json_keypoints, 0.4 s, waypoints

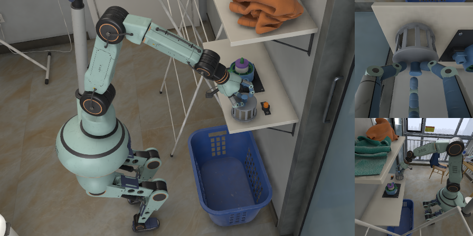R 524 -194 95, 55 -4 -83, 48 83 28, 33, tips 0 -25 146, 20 12 147, -22 13 146. Base. Camera 134 -1226 1245, 8 66 -75, 97 -21 -9
{"arm": {"points": [457.5, -188.9, 194.9, 511.1, -215.6, 87.6, 536.3, -171.5, 102.2], "thumb": [0.0, -24.8, 145.6], "index": [19.8, 11.8, 146.7], "middle": [-21.9, 12.9, 146.3]}, "base": [0.0, 0.0, 0.000]}

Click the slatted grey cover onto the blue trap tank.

{"arm": {"points": [458.2, -188.6, 192.2, 513.8, -211.5, 86.1, 534.9, -174.5, 98.4], "thumb": [0.0, -18.9, 146.2], "index": [19.4, 10.7, 146.8], "middle": [-15.8, 9.7, 146.3]}, "base": [0.0, 0.1, 0.000]}
